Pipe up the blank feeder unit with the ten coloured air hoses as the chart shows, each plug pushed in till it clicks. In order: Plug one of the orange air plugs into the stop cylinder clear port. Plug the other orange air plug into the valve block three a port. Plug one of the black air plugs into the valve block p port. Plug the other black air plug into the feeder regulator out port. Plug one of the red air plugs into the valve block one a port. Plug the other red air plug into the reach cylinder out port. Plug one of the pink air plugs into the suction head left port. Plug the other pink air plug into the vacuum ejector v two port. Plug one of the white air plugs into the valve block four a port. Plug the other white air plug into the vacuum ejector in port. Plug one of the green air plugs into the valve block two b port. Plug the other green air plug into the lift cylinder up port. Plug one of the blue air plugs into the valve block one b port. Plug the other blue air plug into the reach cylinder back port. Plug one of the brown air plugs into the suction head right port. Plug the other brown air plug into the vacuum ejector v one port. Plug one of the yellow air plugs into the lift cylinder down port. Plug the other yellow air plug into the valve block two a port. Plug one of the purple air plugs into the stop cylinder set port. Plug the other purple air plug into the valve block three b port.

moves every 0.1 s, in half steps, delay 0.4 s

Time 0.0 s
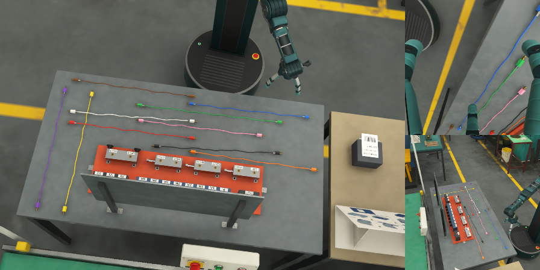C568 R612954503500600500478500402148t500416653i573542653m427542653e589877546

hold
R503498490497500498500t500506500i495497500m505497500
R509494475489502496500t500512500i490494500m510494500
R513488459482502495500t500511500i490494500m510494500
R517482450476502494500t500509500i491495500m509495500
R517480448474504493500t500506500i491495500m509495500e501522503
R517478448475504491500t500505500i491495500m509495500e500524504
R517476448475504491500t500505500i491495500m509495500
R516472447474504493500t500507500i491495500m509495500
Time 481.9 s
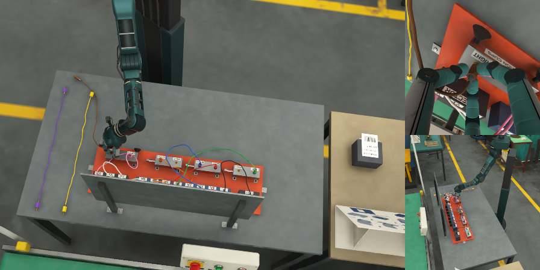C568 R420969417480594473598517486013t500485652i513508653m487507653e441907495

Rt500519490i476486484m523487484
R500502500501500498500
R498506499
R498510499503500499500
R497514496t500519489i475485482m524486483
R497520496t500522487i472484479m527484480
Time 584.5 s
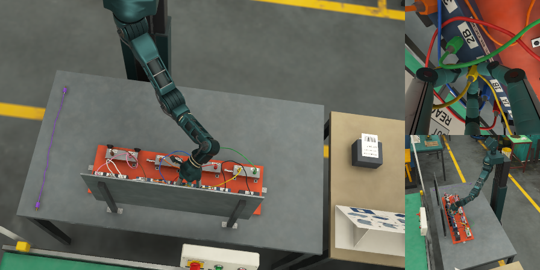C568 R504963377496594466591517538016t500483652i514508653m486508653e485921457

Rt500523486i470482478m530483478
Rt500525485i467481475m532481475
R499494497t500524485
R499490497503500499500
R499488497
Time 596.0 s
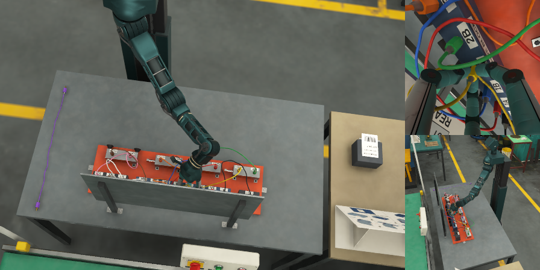C568 R504964377496594467591516537008t500488651i512507652m490506651e485919456

R498494499
Ri470482477
hold
hold
R501502498
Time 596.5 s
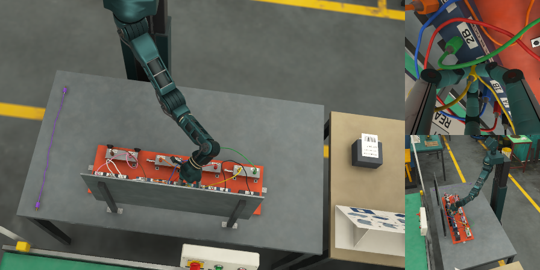C568 R504964377496595468591516537008t500488651i512507652m490506652e485920456

R501508498t500518490i476486484m523487484
R500510500t500506497i491495496m508495496
Rt500499500i501500500m499500500
Rt500499500
R499510497t500498500i501501500m499501500
Rt500498500i502501500m498501500
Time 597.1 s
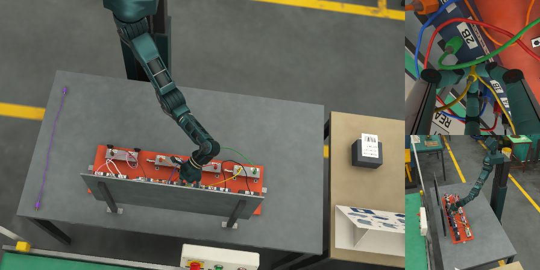C568 R504964377496594467591516537009t500488652i512507652m489506652e485919456

Rt500495500i505503501m495503500
Rt500495500i506503501m495503500
Ri507504501
Ri507504502
Ri507504503
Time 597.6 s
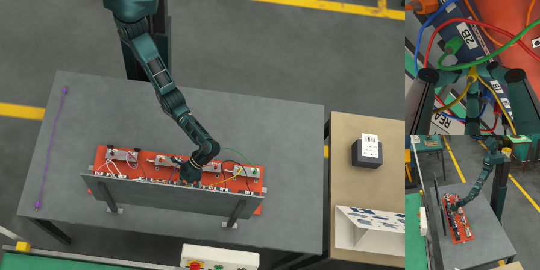C568 R504964377496594467591516537015t500484652i513508651m486508652e485920456

Ri508504503
Rt500499501i508505504
hold
Ri509505504
R500504504t500497500i511507504m497502500
R500486512i512507504
R500464516i512507504
R492436518i505503501
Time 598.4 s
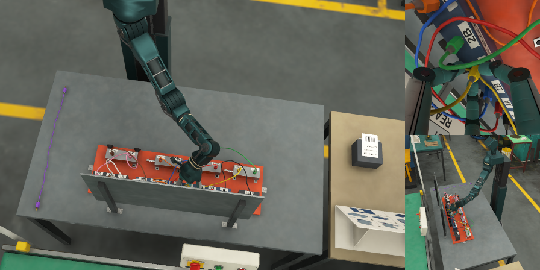C568 R504964376496594467591517537024t500479653i516509651m482510652e485919456

R481414517i496497499
R467404514499498502500i493496498
R456400505498494503500
R447404500495488509500i496498499
R443406496492484514500i498499499
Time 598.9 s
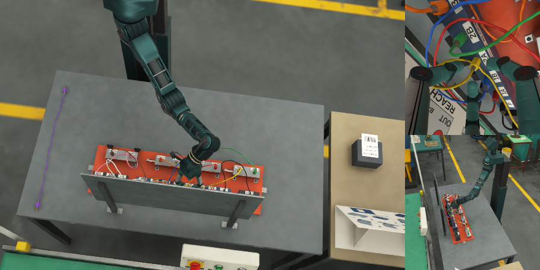C568 R502951380496594467591516537036t500476653i527516654m479512652e485921457

R438410493490480517500
R437410490489478517500
R435414489489480517500
R438420488491482516500
R447436489494488510500
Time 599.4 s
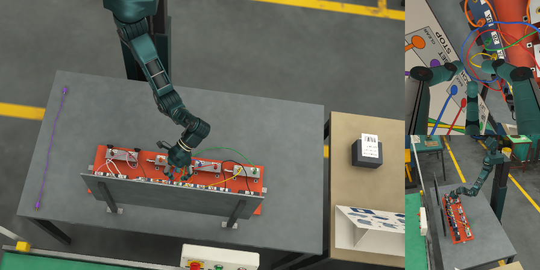C568 R488925380492592461584527547031t500476653i520512653m479512652e482919454

R460452489497494505500
R478474495
hold
hold
hold
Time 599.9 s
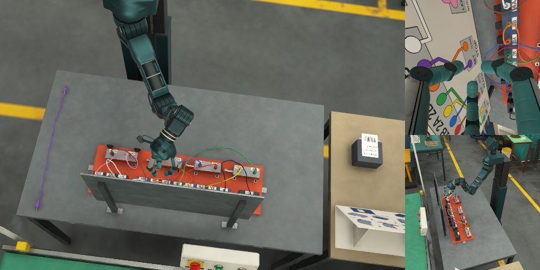C568 R473906377489588454574539555031t500476653i520512652m479512652e476915448

hold
R500508500e500510500
R500522500e500524500
R500538500e500538500
R501550498e499548502
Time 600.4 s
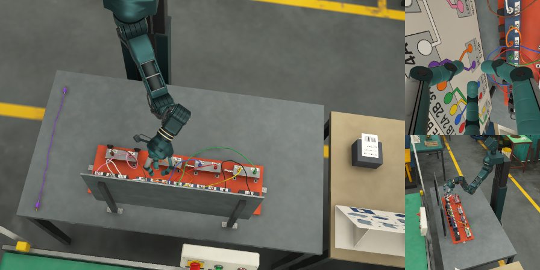C568 R472905377488588454574539555031t500476653i520512652m479512652e476915448

R501556498e498552503
R500550500e498548503
R499542502e499542502
R499536502e500538500
R500536500e500538500
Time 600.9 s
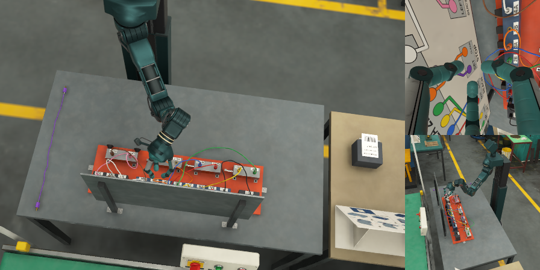C568 R473916376488588454574539555031t500476653i520512652m479512652e476925448

R500536500e501538498
R500536500e501538498
R500528500e502532497
hold
hold
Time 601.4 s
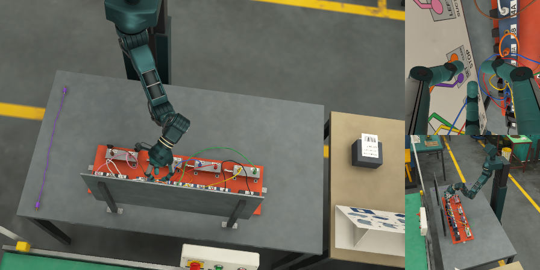C568 R473927377488588454574539555031t500476653i520512652m479512652e476936448

hold
hold
hold
R496506495496502491500
R491510491495504481500
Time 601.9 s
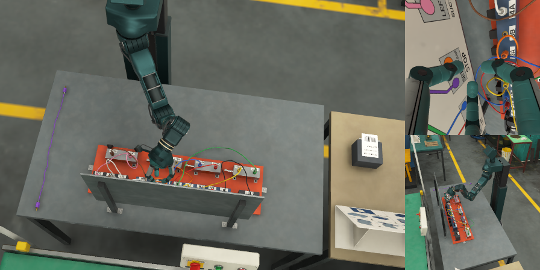C568 R473930377488588454574539555031t500476653i520512652m479512652e476940448

R489512491493504476500
R487512490492504473500
R488512489492506468500
R486510488492508466500
R484510491490508465500
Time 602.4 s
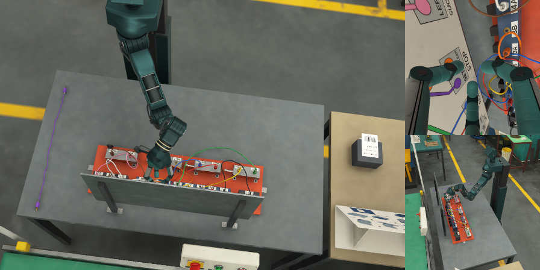C568 R471932375497587451579532552031t500476653i520512652m479512652e473942447

R482506492491508463500
R481502494491508463500
R482500495493510464500
R481498496493510464500
R480496498491510463500
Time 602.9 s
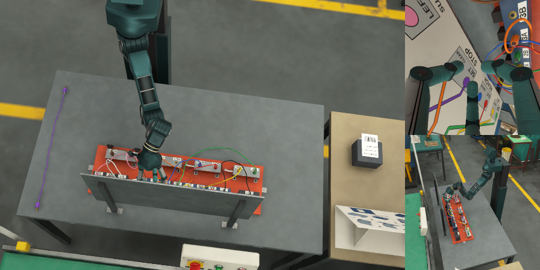C568 R468934372520580443589509545031t500476653i520512652m479512652e463946447

R479494500491510463500
R478490502493510464500
R476488503493512464500
R475486504493512464500
R475486504493512464500
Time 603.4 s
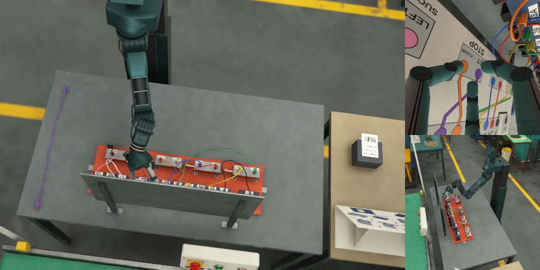C568 R464933371540564434591482537031t500476653i520512652m479512652e453950448

R475484504493512467500
R474482506494512465500
R473480508493512464500
R470480509493512464500
R470480509494514465500
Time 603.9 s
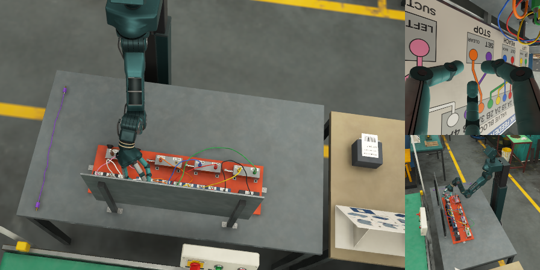C568 R458928372550544425584455529031t500476653i520512652m479512652e444954450

R468480508494514465500
R468478508494512465500
R468478508494514465500
R467478509495514463500
R467480509497514464500
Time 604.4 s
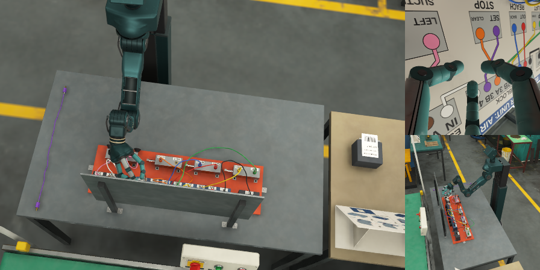C568 R450922374551523417568430523031t500476653i520512652m479512652e436957453

R466478508496514466500
R464480507496514466500
R464480507497514464500
R464482507497514464500
R464482507497514464500
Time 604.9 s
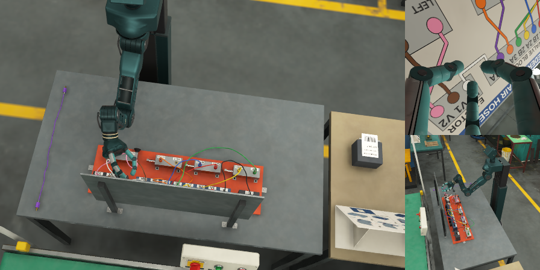C568 R441916376543503410545412519031t500476653i520512652m479512652e430959456

R464484507497512464500
R462484506497512464500
R463486505497514464500
R463488505497514464500
R463490505500512463500
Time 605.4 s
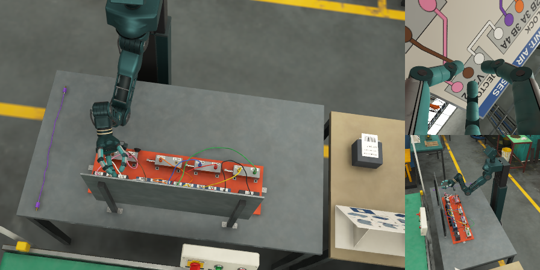C568 R430911378530488405515403517031t500476653i520512652m479512652e424961460

R463490505500512463500
R463492505500512463500
R463494505500512463500
R464496503500512463500
R465498501501510466500
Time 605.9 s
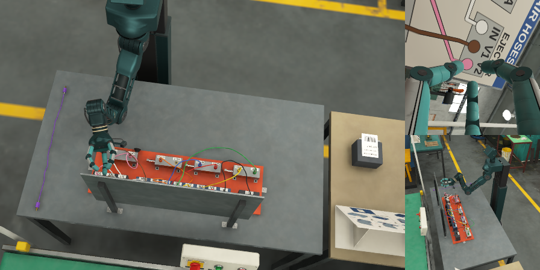C568 R420907379512480403484403518031t500476653i520512652m479512652e420962462

R478498502500506479500
hold
hold
R500500500
R497500501499502497500
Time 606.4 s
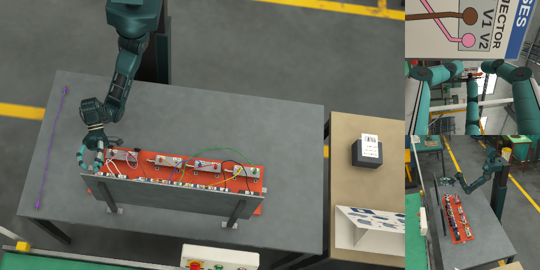C568 R411906380497479402458412521031t500476653i520512652m479512652e418963464

R484502500500504484500
R472502501500508470500
R465502501502510464500
R466504499503510463500
R466506499503508463500
R466508499501508462500
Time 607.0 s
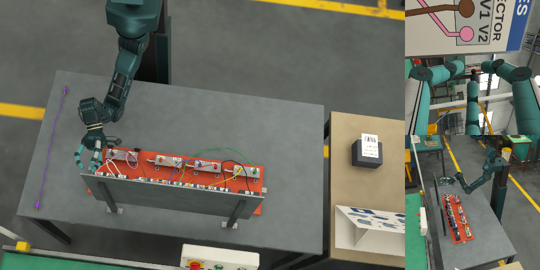C568 R407906380491479403449417523031t500476653i520512652m479512652e417963465

R467510498501510462500
R467514498503510463500
R470514497503508463500
R470514497503506463500
R470516497503506463500
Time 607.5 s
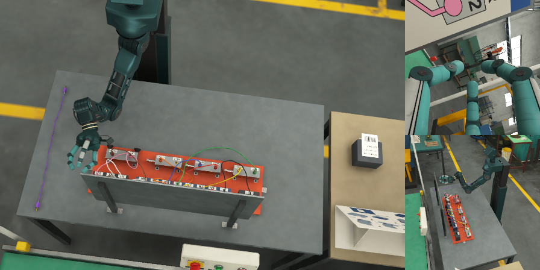C568 R398908379476487404425439527031t500476653i520512652m479512652e414963467

R471518495503508463500
R472520493503508463500
R472520493503506463500
R473522494503506463500
R473524494503506463500
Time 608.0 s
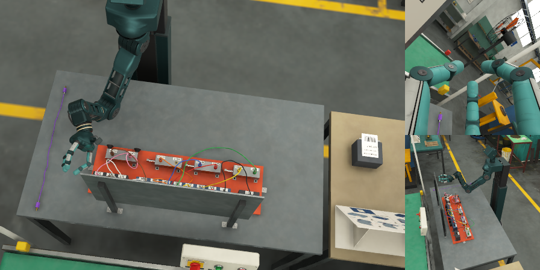C568 R390912379468498405412465530031t500476653i520512652m479512652e412963468

R474526493503506463500
R473528492504506463500
R474528493503506463500
R475528491503506463500
R475532491503506463500
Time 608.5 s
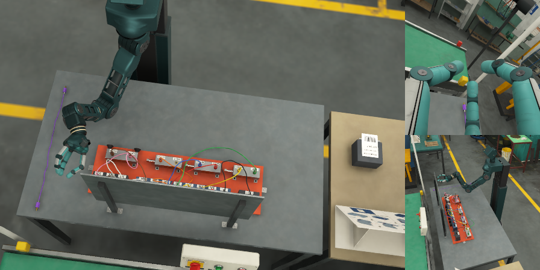C568 R382919377464513407407496536031t500476653i520512652m479512652e410963469

R473534492503506463500
R473536492503506463500
R473536492503508463500
R473538492503508463500
R473542492504508463500
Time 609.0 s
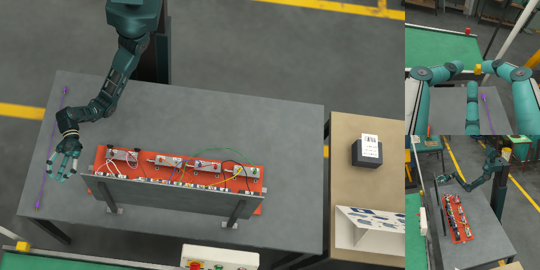C568 R375928374467529410414530541031t500476653i520512652m479512652e408963471

R473544492503508463500
R472544493503508463500
R471548495503510463500
R468550496502510464500
R470554497503510465500
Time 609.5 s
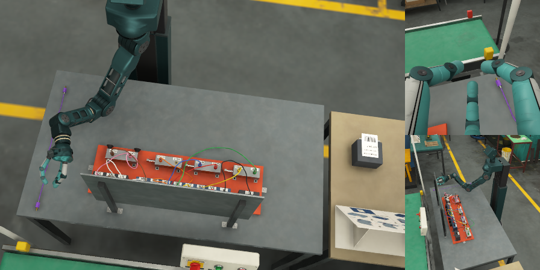C568 R368939372474542413433557548031t500476653i520512652m479512652e406963472

R469556499504512463500
R468558500503514463500
R469560503502514464500
R469562506503514465500
R471562507504514468500
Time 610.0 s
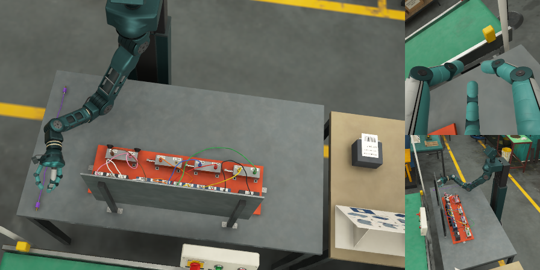C568 R360954371482553417460574555031t500476653i520512652m479512652e404963473

R473556508503514470500
R477550508503512474500
R482542508502510480500
R487534507502510485500
R493520505503506490500
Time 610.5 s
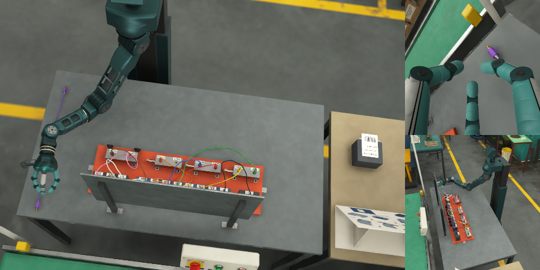C568 R352970373490559420493580560031t500476653i520512652m479512652e402963475

R497506501502502497500
hold
R500500500
R499500497
R491498483
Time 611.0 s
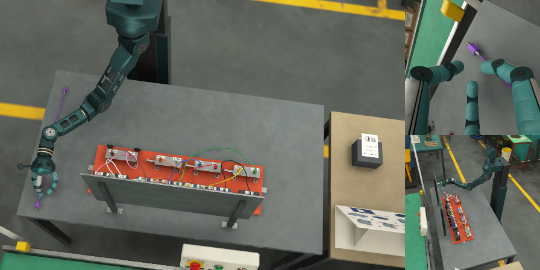C568 R349977374492561421507579561031t500476653i520512652m479512652e402963476

R482498467
R478504458
R478512458
R484516466
R492516477
R498516487
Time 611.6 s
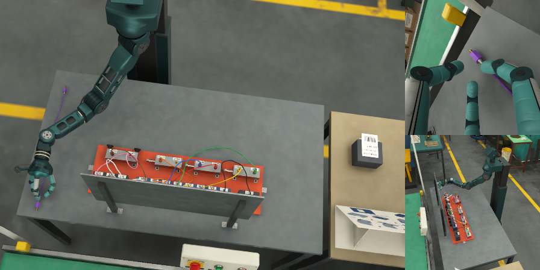C568 R345978368492561421506579561031t500476653i520512652m479512652e398956471

R499514493
R499508497
hold
hold
Rt500503500i498499500m502499500
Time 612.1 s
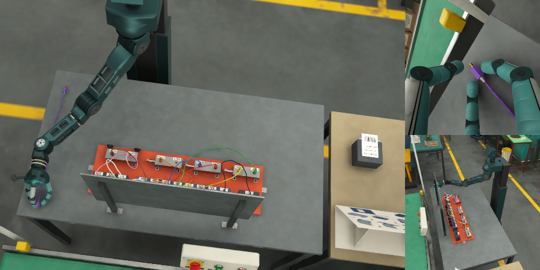C568 R343982362492561421506579561031t500476653i520512652m479512652e394947465

Rt500505500i496498500m504498500
Rt500505500
Rt500505500i496498500m504498500
Rt500505500i496498500m504498500
Rt500505500i496498500m504498500
Rt500505500i499499500m501499500
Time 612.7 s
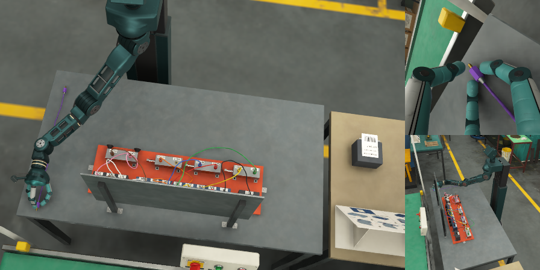C568 R343982363492562422506579561023t500480653i517510652m483510652e394947465

Rt500505500i501500500m499500500
Rt500505500
Rt500505500
Rt500505500
Rt500503498i496497498m504497498
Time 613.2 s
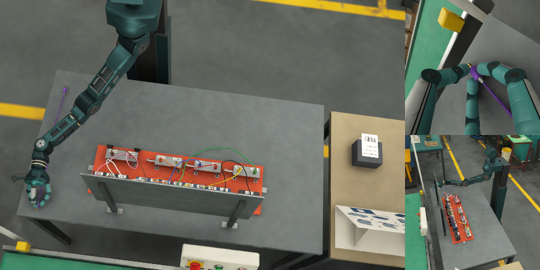C568 R343982363492562422506579561015t500487653i515509653m485509653e394947465

Rt500509494i486492492m514492492
Rt500516488i476486484m524486484
Rt500520486i472484479m528484479
Rt500515489
Rt500515490
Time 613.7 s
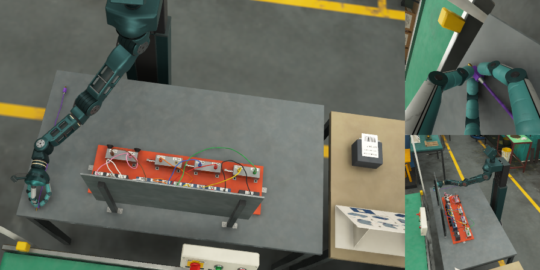C568 R343982362492561422506579561006t500495651i513507651m487508651e394947465

hold
hold
R500498500
R500490500e502496501
R500480500e502482501
R500468500e500468500
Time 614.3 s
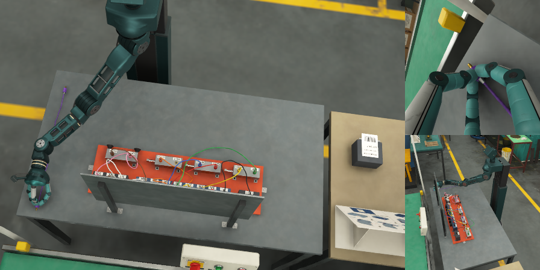C568 R343982362492561422506579561001t500500648i511507651m488507650e394947465

R500458500e502464501
R500450500e503466502
R500454500e503466502
R500460500e502466501
R500464500e502466501
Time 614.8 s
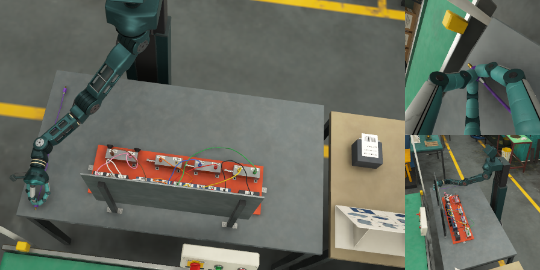C568 R343977362492561421506579561001t500500648i511507651m488507651e394941465

R500466500e502466501
R500464500e502466501
R502466501e502464501
R502462501e502462501
R500462500e500460500
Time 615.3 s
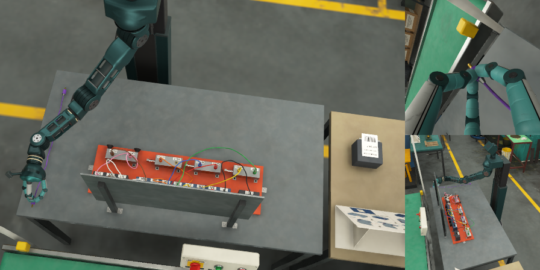C568 R343965362492562422506579561001t500500648i511507651m488507651e394932465

R500462500e500462500
R500464500e500462500
R500464500e502462501
R500462500e500462500
R500460500e502462501
